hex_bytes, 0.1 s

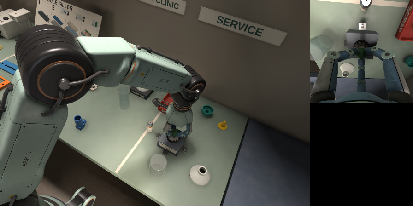R 125 623 416, 0 100 0, 83 0 55, 21, tips 0 -19 145, 17 9 146, -16 9 146. Base. Camera 1526, 6 75 66, 100 -8 0

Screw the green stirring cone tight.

80080080080A7FDA6BF45800800800800800800800800800800800800
